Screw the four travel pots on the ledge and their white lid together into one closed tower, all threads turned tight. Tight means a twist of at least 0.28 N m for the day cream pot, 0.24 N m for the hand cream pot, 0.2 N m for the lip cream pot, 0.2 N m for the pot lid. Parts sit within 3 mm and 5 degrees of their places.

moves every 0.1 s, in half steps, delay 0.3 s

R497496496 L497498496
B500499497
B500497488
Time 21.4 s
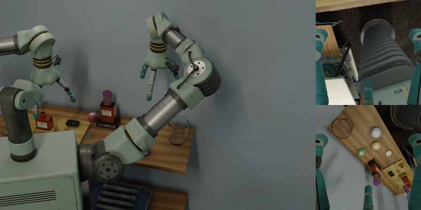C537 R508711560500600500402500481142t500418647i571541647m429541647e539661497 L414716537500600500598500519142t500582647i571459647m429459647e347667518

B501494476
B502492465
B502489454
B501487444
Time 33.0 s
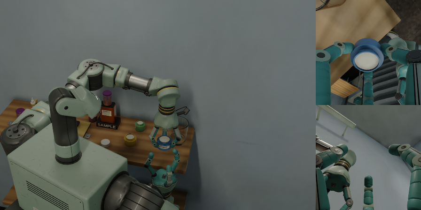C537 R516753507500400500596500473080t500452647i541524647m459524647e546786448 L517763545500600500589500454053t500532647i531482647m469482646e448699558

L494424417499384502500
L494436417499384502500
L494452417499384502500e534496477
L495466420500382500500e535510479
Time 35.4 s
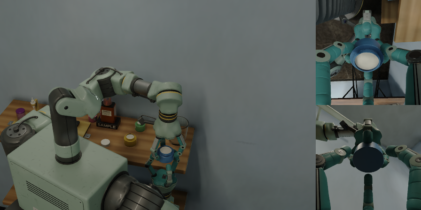C537 R516753507500400500596500473067t500459647i536521647m464521647e546786448 L517746508500600499475500597053t500532647i531482647m469482646e462703549

Rt500501500i495497500m505497500
Ri495497500m500499500
Rt500506498i494497498m506496498
Rt500515495i485492494m516491494
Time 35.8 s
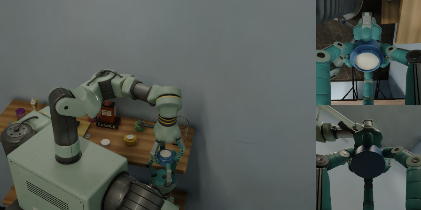C537 R516753507500400501596499473056t500464647i531518647m468518647e545786448 L517749508500600500475500597053t500532646i531481646m469482646e462705549

Rt500522493i477487490m525486490
Rt500522493i476486489m526485489
Rm525485489
hold
L496498500
R496496500
hold
L496498500
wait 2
Lt500496499i494504499m506503499
L496496500t500501500i499500500m501500500
Lt500502500i501499500m499499500
L496494498t500503500i502499500m498499500
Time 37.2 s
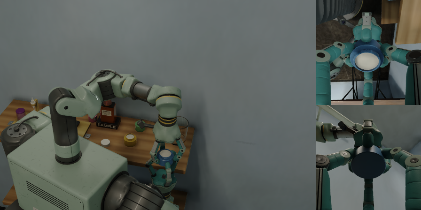C537 R516753508500400501596499473052t500466646i529517646m470518646e545786449 L516749508500600500475500597054t500533647i531481647m469482646e462706549

R498496499502510501500 L496490498t500503500i503498500m497498500
R498496499502526501500 L496484498t500509500i507497500m493496500
R496498498500556500500 L496468498t500510500m493496500
R496498498500586500500i476485489m524483489 L493454505m496498500
R496498498500604500500e461532476 L479450534500494500500
R498498499500612500500 L458460571500490500500
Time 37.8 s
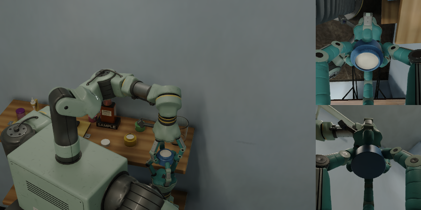C537 R516753508500400500595500468052t500466646i529517646m470518646e545786448 L516748508500600500475500597064t500538647i535479647m465479647e462705549

R496498500498614499500 L441488605500482500500
R495498502498614499500 L429516625500476500500
R496496500500614500500e445528481 L423542632500472500500
R498496499500614500500 L423556632500470500500
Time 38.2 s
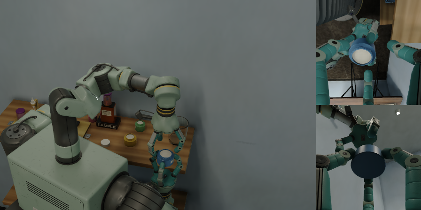C537 R516753507500400500564501423052t500466646i529517646m470518646e538792444 L514741513500600500472500596075t500545647i539477647m461477647e458699552

R499498497500614500500 L425566628502470501500
R499498497500616500500 L429574625502470501500
R499498497500616500500 L431580622502472501500
R498498499500614500500e446514500 L432586618500470500500
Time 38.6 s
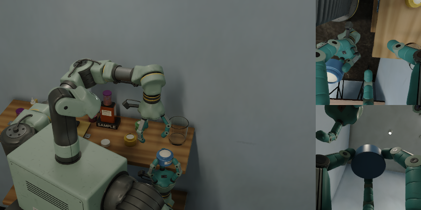C537 R516753508500400500502500400052t500466646i529517646m470518646e529797440 L502746535500600499458501591075t500545647i539477647m461477647e439703562

R498498499500614500500e468508502 L438590607500470500500
R501498498500610500500e489502504 L445592593502472501500
R501498498500596500500e496500504 L463582566502476501500
R502496496500576500500e503498504 L476566539502480501500
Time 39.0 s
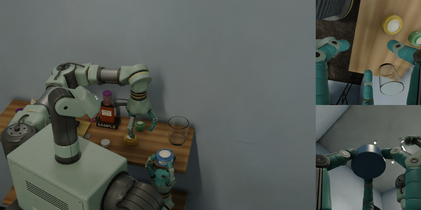C537 R516753508500400500438500421052t500466646i529517646m470518646e517801438 L490760556500600499443501582075t500545647i539477647m461477647e422712568

R500496496500546500500 L489540517
hold
hold
hold
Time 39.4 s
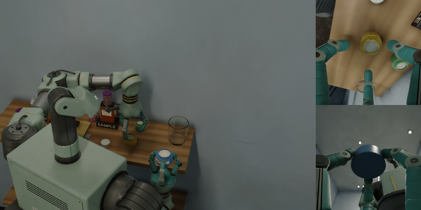C537 R516753508500400500405500468052t500466646i529517646m470518646e516801438 L482774570500600499431500573075t500545647i539477647m461477647e413722569

Ri477484489
hold
hold
hold
R502498496 L503496495
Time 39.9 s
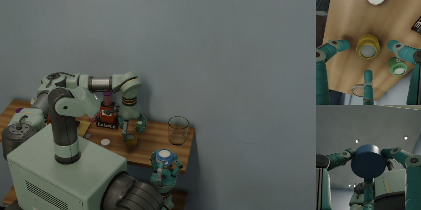C537 R516753508500400500403500477052t500466646i529517646m470518646e516801437 L482777571500600500429500571075t500545647i539477647m461477647e412723569

hold
hold
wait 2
L499514497t500495500i496503500m504503500
L499530497
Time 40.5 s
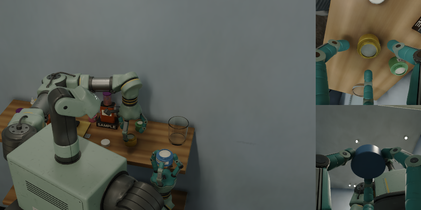C537 R516753508500400500403500477052t500466646i529517646m470518646e516801437 L482777571500600500430500571075t500545647i539477647m461477647e412723569

L499540497t500495500i496503500m504503500
L499540497t500495500i495502500m505502500e501538494
L499532497t500495500i495502500m505502500e503532495
L499522497t500495500i495502500m505502500
L501510498t500495500i495503500m505503500
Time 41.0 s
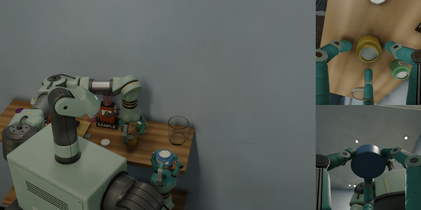C537 R516753508500400500403500477052t500466646i529517646m470518646e516801437 L482781571500600499430500571066t500541647i536480647m464480647e412726568

Lt500495500i495503500m504503500
Lt500495500i495503500m504503500
Lt500499500i495503500m500501500
L499492497t500498499i497502499m503502499
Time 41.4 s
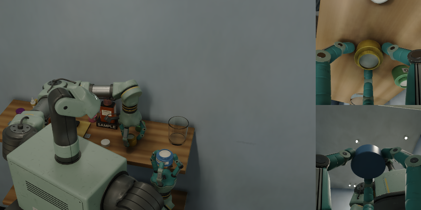C537 R516753508500400500403500477052t500466646i529517646m470518646e516801437 L482786571500600499430500571054t500534647i530482647m470482647e412730568

L499484497t500494498i494504497m507504497
L499468497t500490497i490506496m512507496
L500450496t500490497i489506496m512507496
L504422487500496500500
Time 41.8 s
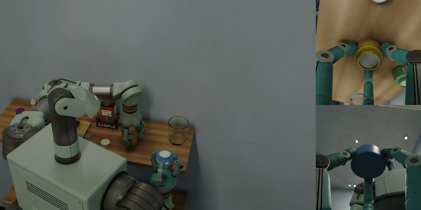C537 R516753508500400500403500477052t500466646i529517646m470518646e516801437 L482786571500600499430500571049t500533647i527484647m471483647e412730568

L513398473500490500500
L526382448500484500500
L538378427500478500500
L548384408500476500500
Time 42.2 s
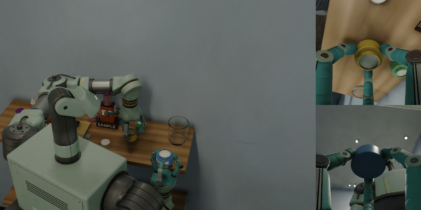C537 R516753508500400500403500477052t500466646i529517646m470518646e516801437 L483777570500600500429500570047t500531646i526485646m472484646e412726569

L553392397500474500500
L558402388500474500500
L558408384500474500500
L560416380500474500500e599444462
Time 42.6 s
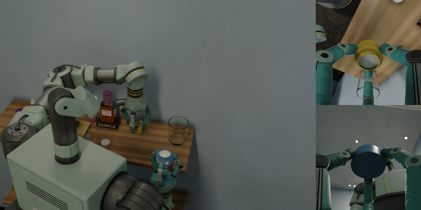C537 R516753508500400500403500477052t500466646i529517646m470518646e516801437 L489757558500600500420500561047t500531646i526485646m472484646e420714568

L561422376500474500500e601444454
L565430374500472500500
L566440372500472500500
Rm523482489 L564456376498474499500
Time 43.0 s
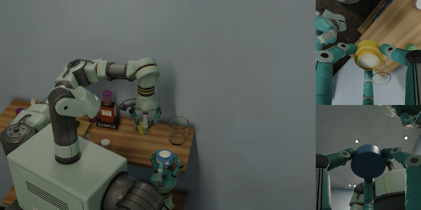C537 R516753508500400500403500477052t500466646i529517646m470518646e516801437 L500742539500600500412500548047t500531646i526485646m472484646e436705564

L558474384498474499500
L545498410498478499500
L528516440500482500500
L512518470
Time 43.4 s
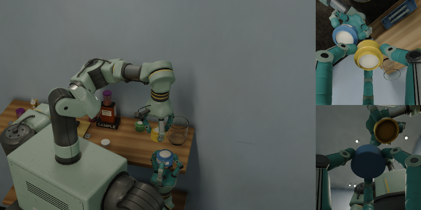C537 R516753507500400500403500477052t500466647i529517646m469517646e516801437 L511732517500600500406500533047t500531646i526485646m472484646e454697554

L502510487
hold
hold
hold
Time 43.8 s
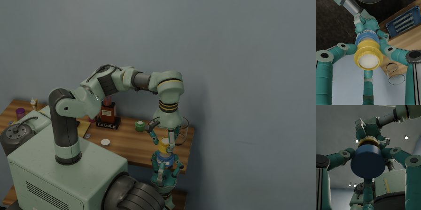C537 R517753507500400500403500477052t500466647i529517646m469517646e516801437 L516734507499600500403499523047t500531646i526485646m472484646e464699547

hold
L498498499
L497498501
L495500502
hold
Ri478484490m524484489
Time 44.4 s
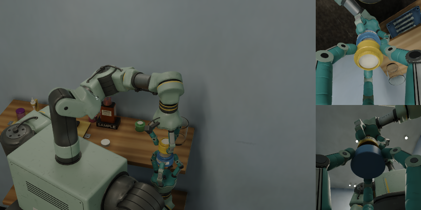C537 R516753507500400500403500477052t500466647i529517646m469517646e516801437 L517735507500600500403500523047t500531646i526485646m472484646e464699547

hold
hold
L497510496
L498522495
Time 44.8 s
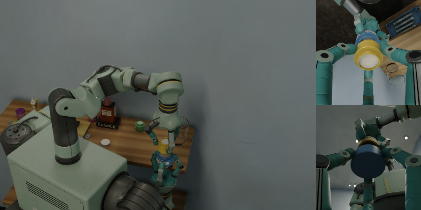C537 R516753507500400500403500477052t500466647i529516646m469517646e516801437 L516735508500600500403500523047t500531646i526485646m472484646e464700547

L498528495
L497524496
L496518498
R496496498500496500500 L496514498500504500500
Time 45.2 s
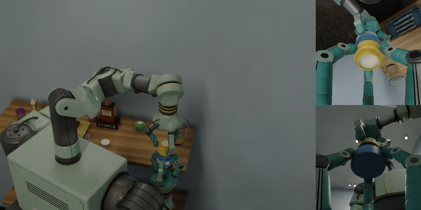C537 R516753507500400500403500477052t500466647i529516646m470517646e516801437 L516737507500600500403500523047t500531646i526485646m472484646e464701547

R496496498500476500500 L496508498500524500500
R496496498500448500500e536488509 L498504499500552500500
R498494499501416498500 L498502499500584500500
R498494499501392498500 L500502500500608500500e491480504
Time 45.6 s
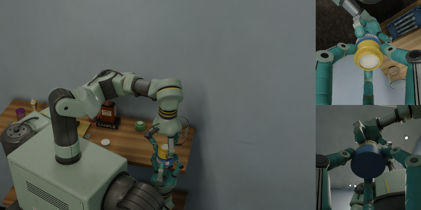C537 R516753507500400500403500476052t500466647i529516646m470517646e516801437 L516741507500600500403500525047t500532646i526485646m472484646e464704547

R498494499500380500500 L500502500500622500500
R496494498500374500500e573468523 L500502500500628500500
R496494498500372500500 L498500499498630499500
R496494498501372498500 L497500501498632499500
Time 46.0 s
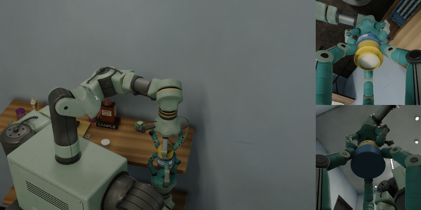C537 R516753507500400500426500433052t500466647i529515646m470518646e523799438 L516741507500600500426500567046t500532646i526485646m472484646e463702548

R496494500501372498500e563462536 L497502501498632499500
R497494501501372498500i477486490m523482489 L497502501500632500500
R497494501500372500500 L497500501500630500500e494480499
R498492499500372500500 L497500501500630500500
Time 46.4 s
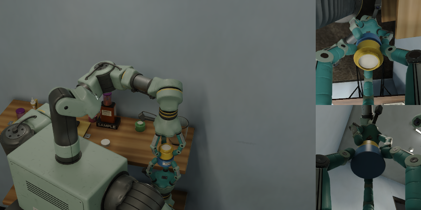C537 R516753507501400501492499400052t500466647i529516646m470518646e535794441 L517741507500600500492500600046t500531646i526484646m472484646e462696548

R496492498502372501500e543456544 L497500501498630499500
R496494498502372501500e538456546 L497502501498630499500
R497494501502372501500e528462538 L495502502498630499500
R497494501501372498500e517476524 L495500502500630500500
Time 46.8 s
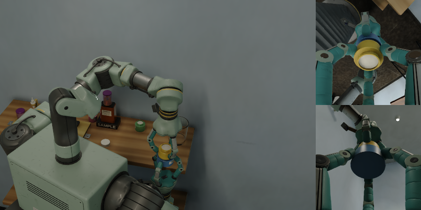C537 R516753507500400501563500422052t500466647i529516646m470518646e544787447 L517741508499600501562500578046t500531646i526484646m472484646e461692548

R498494499501372498500e505490512 L496500500500632500500
R498494499500372500500e502496505 L496500498500632500500
R498494499500372500500e500498504 L495500497498632499500
R498494499500374500500e500498504 L495502497498628499500i491507496
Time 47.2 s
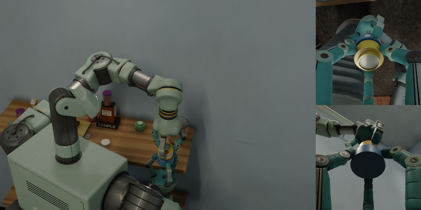C537 R516753508500400500599500487052t500466647i529516646m470517646e549781453 L516742508499600500599500514046t500531646i526484646m472484646e459688547

R498494499500382500500e498500504 L494502499500620500500
R498494499499394502500e498500504 L494500499501608498500
R498494499499416502500 L494500499500586500500
R496496498499438502500i478487490m523481489e502496505 L494500499500564500500
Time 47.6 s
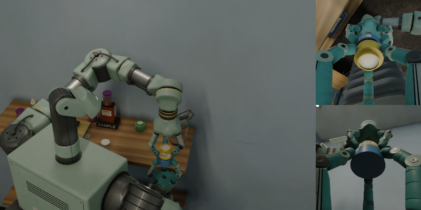C537 R516753507499400500582499557052t500466647i529516646m470517646e550781453 L516742508500600500582500443046t500531646i526485646m472484646e458684547

R498494499500462500500 L496500500500538500500
hold
hold
hold
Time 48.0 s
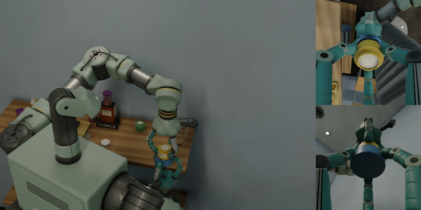C537 R516753507500400500547500588052t500466647i529516646m470517646e550781454 L516742508500600500546500411046t500532646i526485646m472484646e458682546

hold
R496496498500470500500e497502501 L495500497502530501500
R496496498500442500500e496504498 L495502497502558501500
R496496498499428502500e496504498 L495502497500574500500
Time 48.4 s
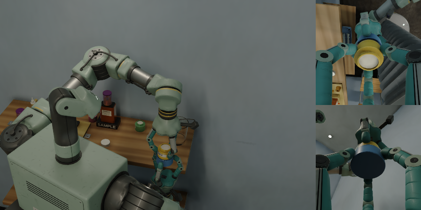C537 R516753507500400500542500591052t500466647i529516646m469517646e550780454 L516742508500600500542500409046t500532646i526485646m472484646e457682546

R498494499499434502500 L496500500500568500500
R498494499500456500500 L496500500501546498500
hold
hold
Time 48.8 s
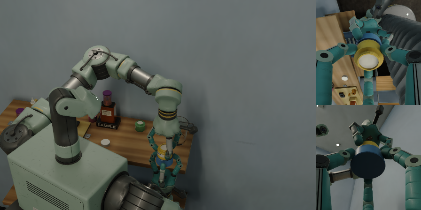C537 R516753507500400500513500599052t500466647i529516646m469517646e549781454 L516742508500600500513500401046t500531646i526485646m472484646e457681546

hold
hold
R498494499497470501500t499521492m523483489e497504496 L496500500502530501500
R498494499497442501500e497504496 L496500500502558501500
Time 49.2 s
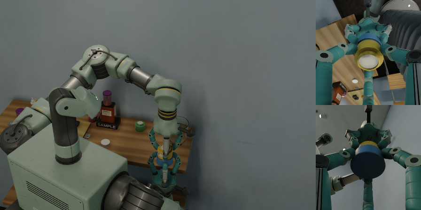C537 R516753507500400499499499600052t500466647i529516646m469517646e550780454 L516742508501600500499500400046t500531646i526485646m472484646e457680546

R496496498500428500500 L496500498500572500500
R496494498500434500500i479485491e498498504 L496500498500568500500
R496494498500456500500 L496500500500546500500
L496500500
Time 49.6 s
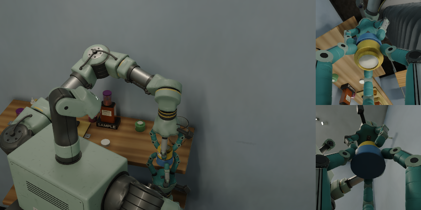C537 R516753507500400500480500598052t500466646i529517646m469517646e550781454 L516742508500600500480500402046t500531646i527485646m472484646e457680546

R498496499500492500500
hold
hold
hold
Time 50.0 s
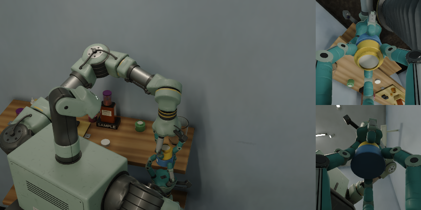C537 R516753507500400500457500590052t500466646i529516646m470517646e549781454 L516742507500600499456499410046t500531646i526485646m472484646e457679545

R496494498500470500500e499500502 L496500500502530501500
R496494498500442500500e501498503 L496500498502558501500
R496494498500428500500 L496500498500572500500i490505497m511508496
R498496499500434500500e506492510 L496500498501568498500
R498496499500454500500i477488491m521480490 L496500500501546498500i492508497m512505496
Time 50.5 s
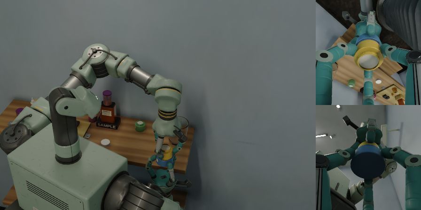C537 R516753507500400500453500588052t500466646i529516646m470517646e549781454 L516742507500600499453500412046t500531646i527485646m472484646e457679545

Ri476490490m520479490 L496500500500526500500i494510498m514502496
Li495512498m516500496
Rt500522492i474491490m518477490 Li496513497
hold
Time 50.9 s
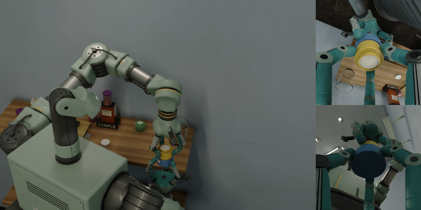C537 R516753507500400500424500565052t500466646i532514646m473519645e550780455 L516742507501600500424500435047t500531646i523481645m469488646e457678545

Rt500521493i474492491 Lt499491497i495514497m516499496
R496494498500502500500 L495498497502500501500t500495499i497506499m508501499
R496494498500510500500i474493491m518476490 L495498497502496501500t500499500i499500500m500501500
R498494499500518500500 L495496497500492500500t500502500i501499500m498500500
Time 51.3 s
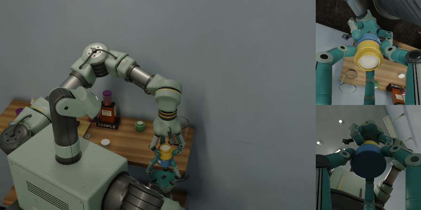C537 R516753507500400500422500563052t500466646i532514646m473519645e550780455 L516742507500600499422500437046t500531646i524482646m470487646e457678545

R498496499500522500500 L496496500500490500500t500503500i503499500m498498500
R498496499500534500500t500521492i478488491m521480489 L496494500500484500500t500504500i504499500m497497500
R496496498500554500500 L496490500500474500500t500508500i508497500m494495500
R496496498500574500500i482485491m525484489 L496484498500474500500i509498500m496494500
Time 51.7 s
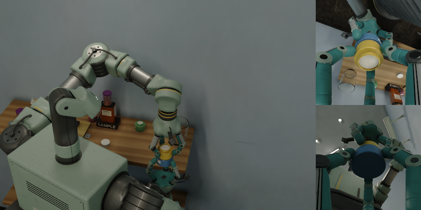C537 R516753507500400500426500567052t500466646i529517646m469516646e550780454 L516742507500600500424500435049t500532647i524480646m468488647e457678545

R496498498500590500500 L496478498500482500500t500505500i507500501
R496498498500598500500i483484491m526485489 L496472498500482500500
R496498498500602500500 L498468499500468500500i502501500m500498500
R496496500498604499500t499522492m527484488 L496466503501442498500
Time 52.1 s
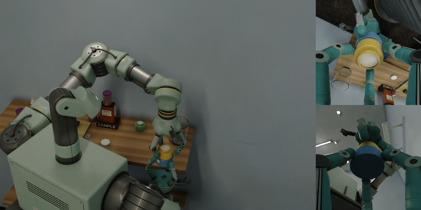C537 R516753507500400500448500585052t500466646i526519646m466514647e548783452 L516741507500600500432500426063t500540647i532478646m464483647e457677545

R497496501498604499500 L495464511501414498500
R497496501500604500500 L491468522500392500500
R498498499500604500500t499522492i482484491m526485488 L488474534500382500500e481502515
R498498499500604500500 L483484543500380500500
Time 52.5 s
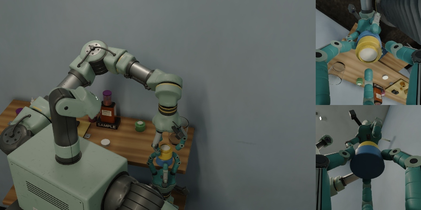C537 R516753507500400500504500600052t500466646i527518646m467515647e543788447 L516736507500600500447500415067t500542647i536479646m464479647e456675544

R498498499500604500500 L481492551500378500500
R496498498500602500500 L480498557500378500500
R496498498500602500500 L479504561500378500500
R496498498500604500500 L480508564500378500500
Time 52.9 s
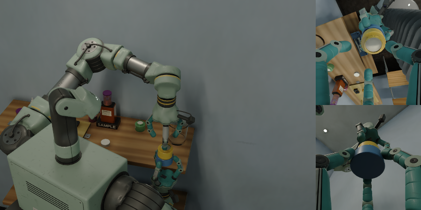C537 R516753507500400500561500579052t500466646i528517646m468516646e536793442 L515732512500600500509500400067t500542647i536479646m464479647e453674546

R498496499498604499500 L478512567500378500500
R498496499498604499500 L478514572502380501500
R498496499500604500500 L476518575502380501500e466532532
R498498499500604500500e456510503 L475520577502378501500
